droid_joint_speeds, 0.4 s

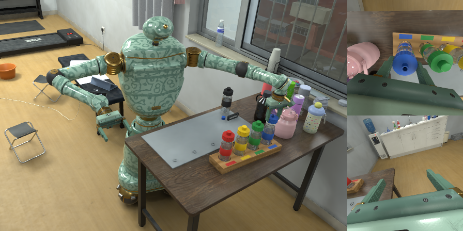R joints 71 83 -76 129 12 -36 -88, 558 -311 976, 92 25 -30, 26 -97 -1, 110. L joints 97 51 -69 49 120 -125 41, 593 517 952, 0 0 -100, 2 -100 0, 58. Torso joints 246. Base. Camera 1729 -513 1840, -78 31 -54, 34 94 6

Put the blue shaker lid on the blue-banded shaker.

[0.00, -0.01, 0.00, 0.00, 0.01, -0.01, -0.01, 0.00, -0.05, 0.00, 0.01, -0.01, -0.05, 0.07, -0.05, 0.56, 0.000, 0.000, 0.000, 0.000]
